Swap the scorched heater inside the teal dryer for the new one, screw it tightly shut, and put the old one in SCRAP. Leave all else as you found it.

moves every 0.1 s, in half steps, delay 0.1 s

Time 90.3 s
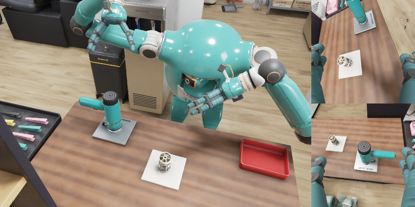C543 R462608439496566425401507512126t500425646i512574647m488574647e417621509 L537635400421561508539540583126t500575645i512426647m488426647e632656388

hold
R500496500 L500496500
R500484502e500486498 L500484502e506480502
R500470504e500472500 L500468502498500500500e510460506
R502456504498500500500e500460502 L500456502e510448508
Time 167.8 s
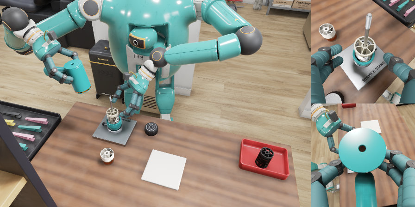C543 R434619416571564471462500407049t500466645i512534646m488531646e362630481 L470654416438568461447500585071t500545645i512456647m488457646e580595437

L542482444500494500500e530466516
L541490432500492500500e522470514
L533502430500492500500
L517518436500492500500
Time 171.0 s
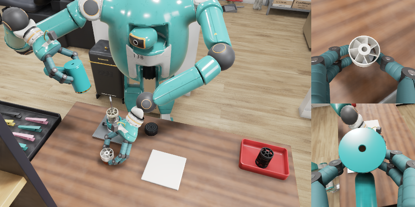C543 R434620415571564471462500407049t500466645i512534646m488531646e362629481 L461681378444568453435500576037t500528646i512473647m488474646e556613433

Lt500501500m500505500
Lm500505500
Lm500505500
Lt500495499i500502500m500501500
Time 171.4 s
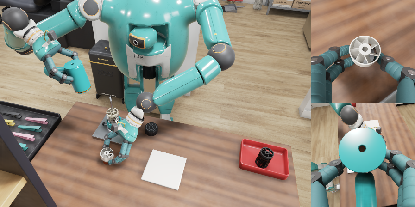C543 R434620415571564471462500407049t500466645i512534646m488531646e362629481 L461681378444568453435500576036t500529646i512473646m488478647e556613433

Lt500491498i500505499m500502499
Li500504499
L500496500t500491498i500506499m500505498
L500480500t500491498i500507499m500506498
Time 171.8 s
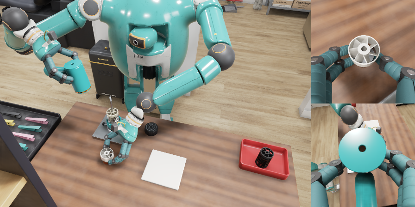C543 R434620415571564471462500407049t500466645i512534646m488531646e362629481 L461681378444568453435500576033t500526645i512473646m488478647e556613433

L500460502i500508498
L502430512500502500500i500509498m500507498e514444496
L502406522500504500500t500490497m500508498e522424496
L502392532500506500500t500489497i500510498m500509498e526418500
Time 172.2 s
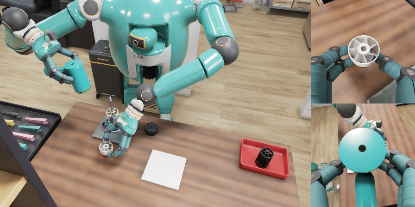C543 R434619415571564471462500407049t500466645i512534646m488531646e362629481 L461666380444568453437501577033t500526645i512473647m488479646e560602432

L504394542502508500500t500488496i500511497m500509497e528422506
L502392544502508500500t500487496m500510497e528420510
L502394548500508500500i500511497e524424514
L504404552500508500500e524432516
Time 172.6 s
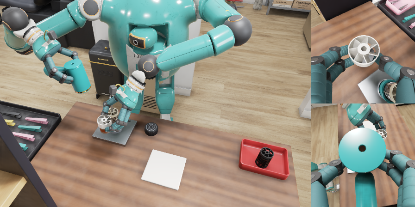C543 R434620415571564471462500407049t500466645i512534646m488531646e362630481 L461644390441568457441500581032t500525645i512474646m488479646e566585434

L504408556500508500500e524436520
L504440560502508500500e520456516
L502462560500506500500
L501488566500506500500
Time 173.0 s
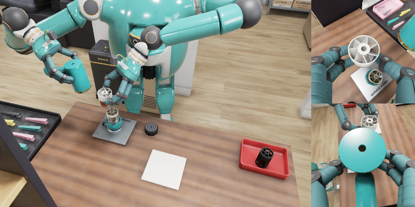C543 R434620416571564471462500407049t500466645i512534646m488531646e362629481 L462629401439568460445500584032t500525645i512474646m488479646e570575437

L503500568
L504516550502504500500
L500524522
L500518506
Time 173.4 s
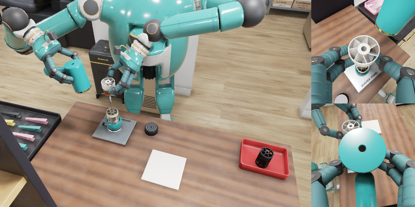C543 R434620416571564471462500407049t500466645i512534646m488531646e362629481 L463631413438568462448500585032t500525645i512474646m488479646e572576438

hold
hold
hold
L498502500498500500500
L498506500494500500500
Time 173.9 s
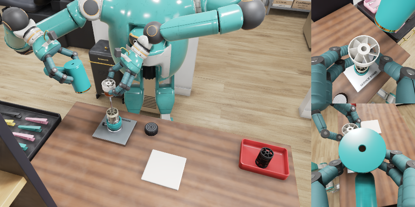C543 R434620416571564471462500407049t500466645i512534646m488531646e362629481 L463632414438569462448499585032t500525645i512474646m488479646e572576438

L498508500492500500500
L498508500494500500500
L498508502496500500500
L500510502
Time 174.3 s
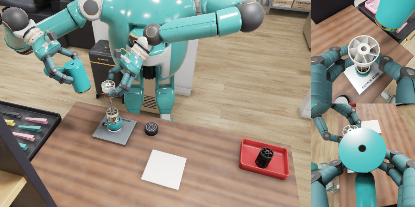C543 R434620415571564471462500407049t500466645i512534646m488531646e362629481 L462634414438567459448504585032t500525645i512474646m488479646e571579437

L502510500e498498500
L502510500e498498500
L500508500e498504498
L500508500e498508498
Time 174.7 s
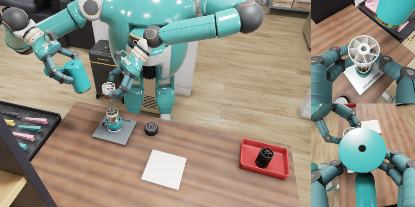C543 R434620415571564471462500407049t500466645i512534646m488531646e362629481 L462636414438566459448504585032t500525645i512474646m488479646e571579437

L500506500
hold
hold
hold
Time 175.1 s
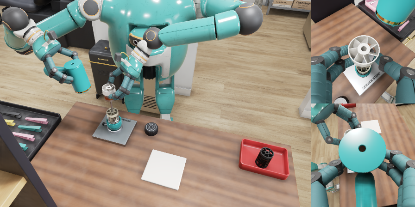C543 R434620415571564471462500407049t500466645i512534646m488531646e362629481 L462637414438566459448504585032t500525645i512474646m488479646e571580436

L500514500
L500530498
L500546498
L500554498
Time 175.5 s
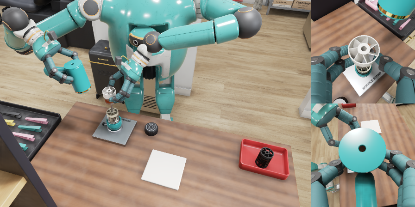C543 R434620415571564471462500407049t500466645i512534646m488531646e362629481 L462643413438567459448504585032t500525645i512474646m488479646e571585435

L500552498
L500540500
L500528500
L500518498
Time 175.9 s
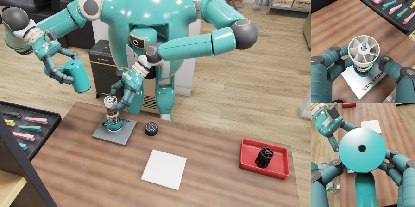C543 R434620415571564471462500407049t500466645i512534646m488531646e362629481 L462652413438567459448504585032t500525645i512474646m488479646e570592434

L500508500
hold
hold
hold
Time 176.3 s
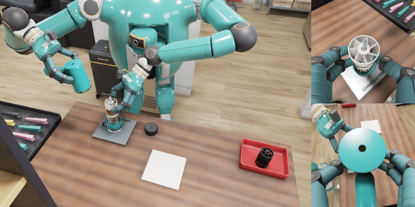C543 R434620415571564471462500407049t500466645i512534646m488531646e362629481 L462654413438567459448504585032t500525645i512474646m488479646e570595434

L500500500t500494499i500506499m500505499
Lt500499500i500501500m500501500
Lt500501500i500498500m500498500
Lt500503500i500497500m500497500
Lt500504500i500496500m500496500
Lt500508500i500493500m500489500
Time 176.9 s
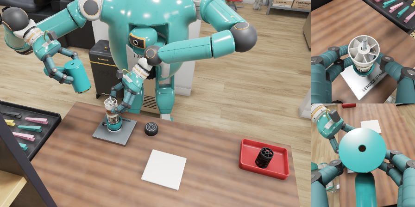C543 R434620415571564471462500407049t500466645i512534646m488531646e362629481 L462654413438566459448504585038t500529646i512471647m488476647e570595434

Lt500515500i500485500m500482500
Lt500514500m500482500
hold
hold
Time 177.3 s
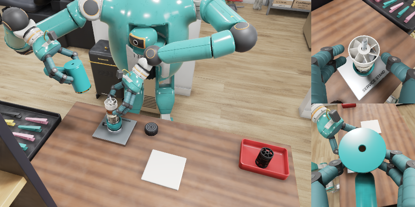C543 R434620415571564471462500407049t500466645i512534646m488531646e362629481 L462654413438566459448504585066t500542646i512458647m488460647e570595434

hold
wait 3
L504492502
L514480508e512476504
R508498500500498502500 L526464516
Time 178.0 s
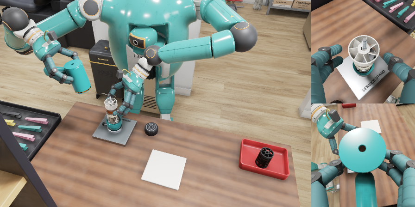C543 R434620415571564471462500407049t500466645i512534646m488531646e362630481 L463652414438566459448504585071t500544646i512456647m488456647e572592435

R524498500502496504500 L540452524
R550498496502490510500 L552452522502498500500
R578498493504482514500 L562466516506496500500
R588500493506480516500 L558482508508496500500
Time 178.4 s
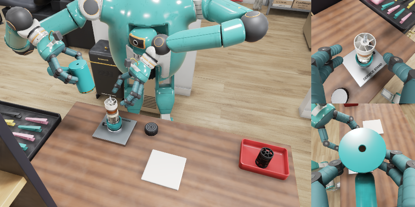C543 R442620415569568476468499405049t500466645i512534646m488531646e365625471 L472643418438567458447503585071t500544646i512456647m488456647e583584440

R582508495506482516500 L542492502506498500500e538480524
R562522497504486510500 L524498500504498500500e522486514
R530540498502494504500
R508550498500498502500 L500502502
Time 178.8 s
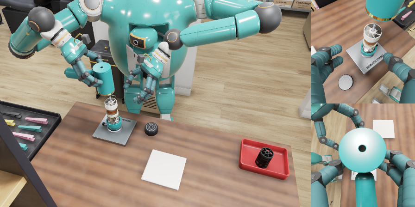C543 R457622414565575487480500402049t500466645i512534646m488531646e372622460 L481641419439568460445500584071t500544646i512456647m488456647e588582443

R500542500
R500540500
R500534500
R500536500
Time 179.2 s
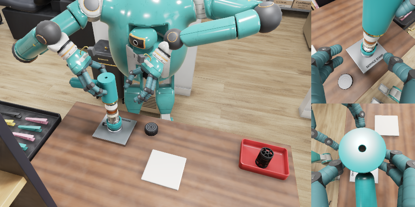C543 R458632414564576488481500402049t500466645i512534646m488531646e372627462 L481641419439568460445500583071t500544646i512456647m488456647e588582443

R500542500
R500548500
R500550500
R498546500e504528518
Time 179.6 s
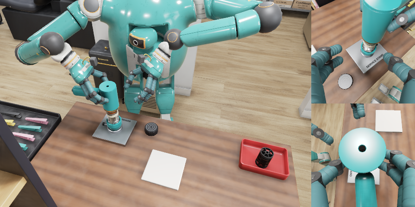C543 R458643414564576487481500402049t500466645i512534646m488531646e372634467 L481641419439568460445500583071t500544646i512456647m488456647e588582443

R498536500
R500520500
R500510500
hold
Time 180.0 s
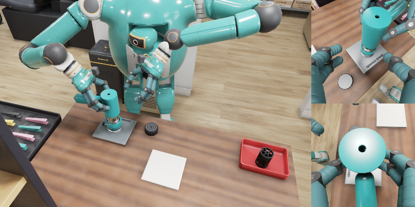C543 R458649414564575487480500402049t500466645i512534646m488531646e372637469 L481641419439568460445500583071t500544646i512456647m488456647e588581443

hold
R500498502
R502500502
R502504500
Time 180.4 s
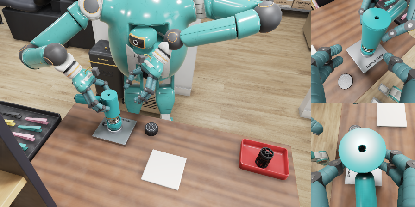C543 R458650414564576487480500402049t500466645i512534646m488531646e372637469 L481641419439568460445500583071t500544646i512456647m488456647e588581443

R502508500
R502510500
R500510500
R500510500
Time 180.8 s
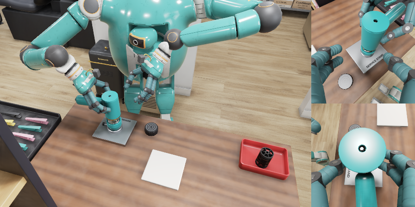C543 R459652414564576487480500402049t500466645i512534646m488531646e372638469 L481641419439568460445500583071t500544646i512456647m488456647e588581443

R500508500
R500508500
R500510500
R500510500
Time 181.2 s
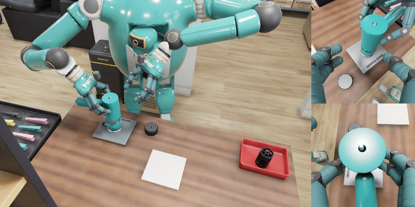C543 R459654414564576487480500402049t500466645i512534646m488531646e372639470 L481641419439568460445500583071t500544646i512456647m488456647e588581443

R500510500
R500510500
R500510500
R500508500
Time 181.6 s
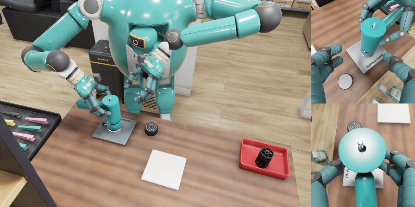C543 R459656414564576487480500402049t500466645i512534646m488531646e373640471 L481641419439568460445500583071t500544646i512456647m488456647e588581443

R500508500
R498508500
R498510500
R500498500
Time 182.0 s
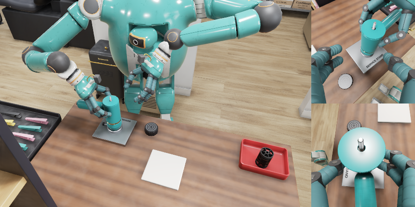C543 R458657414565575487480500402049t500466645i512533646m488530646e373641472 L481641419439568460445500583071t500544646i512456647m488456647e588581443

hold
hold
hold
hold
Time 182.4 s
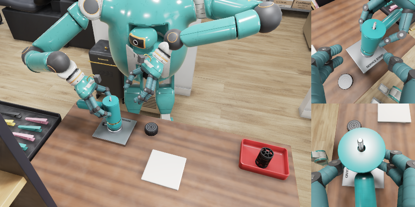C543 R458657414564576487480500402049t500466645i512533646m488530646e373640471 L481641419439568460445500583071t500544646i512456647m488456647e588581443

hold
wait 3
R500494498
R500490498
hold
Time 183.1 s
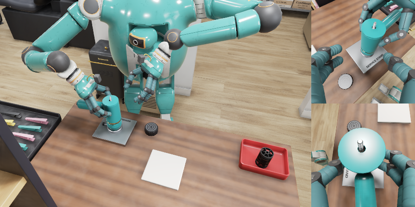C543 R459656414564576487480500402049t500466645i512533646m488530646e373640471 L481641419439568460445500583071t500544646i512456647m488456647e588581443

hold
hold
R500502500
R500506500
R500508502
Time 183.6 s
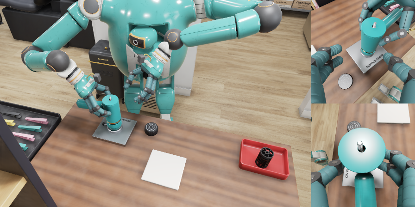C543 R459656414564576487480500402049t500466645i512533646m488530646e373640471 L481641419439568460445500583071t500544646i512456647m488456647e588581443

R500508502498500500500
R500508500
R500510498
R500500500
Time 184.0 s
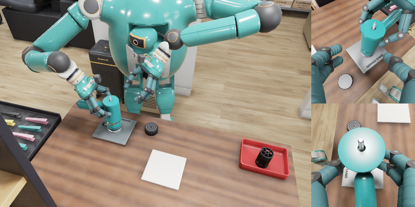C543 R459657414565575486480499402049t500466645i512533646m488530646e372641472 L481641419439568460445500583071t500544646i512456647m488456647e588581443

hold
R500500500
hold
hold
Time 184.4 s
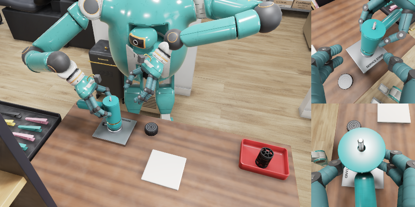C543 R459657414564575487480499402049t500466645i512533646m488530646e372641471 L481641419439568460445500583071t500544646i512456647m488456647e588581443

hold
Rt500518496i500485498m500488498 L504502498512488504500t500505500i500496500m500496500
Rt500505499i500496499m500496499 L508508496528472508500
Rt500499500i500501500m500501500 L512514494546452512500
Rt500498500i500502500m500502500 L516518494562434518500e498516496
